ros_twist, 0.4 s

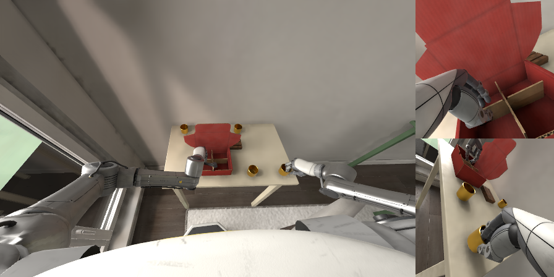R 405 -508 61, 19 -6 -98, 74 67 10, 0, tips 17 43 134, 26 59 135, 8 58 135, -11 45 61. L 533 -34 66, 11 -18 -98, -99 2 -12, 14, tips 16 -36 134, 25 -66 135, 7 -66 135, -11 -43 71. Base. Head -6 53. Camera 129 -11 799, 60 -6 -80, -10 -99 0

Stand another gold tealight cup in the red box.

right_twist: {linear: {x: 0.065, y: 0.161, z: 0.089}, angular: {x: -0.02, y: 0.00, z: 0.17}}
right_gripper: {position: 0.000}
right_thumb: {thumb_x: 0.000, thumb_y: 0.017, thumb_z: -0.010}
right_index: {index_x: -0.002, index_y: -0.007, index_z: -0.002}
right_middle: {middle_x: -0.003, middle_y: -0.007, middle_z: -0.004}
right_ring: {ring_x: 0.000, ring_y: 0.004, ring_z: 0.000}
left_twist: {linear: {x: 0.001, y: 0.143, z: 0.113}, angular: {x: 0.07, y: -0.01, z: -0.12}}
left_gripper: {position: 0.021}
left_thumb: {thumb_x: -0.002, thumb_y: 0.005, thumb_z: 0.000}
left_index: {index_x: 0.000, index_y: -0.005, index_z: 0.000}
left_middle: {middle_x: 0.000, middle_y: -0.007, middle_z: 0.000}
left_ring: {ring_x: 0.000, ring_y: 0.000, ring_z: 0.000}
cmd_vel: {linear: {x: 0.000, y: 0.000}, angular: {z: 0.000}}
head: {pan: 0.00, tilt: 0.00}
